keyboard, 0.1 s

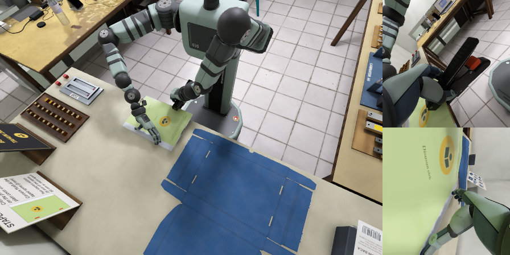R -265 805 398, -29 81 -50, 85 -2 -52, 81, tips 15 -32 89, 20 110 90, 3 110 91, -11 111 88. L -100 760 575, 4 99 12, 83 3 -55, 19, tips 13 -23 104, 18 -55 105, 4 -54 105, -10 -54 102. Base. Camera 1606, -6 87 48, 100 6 0

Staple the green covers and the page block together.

R> a6 s11 L> a6 s11 x15
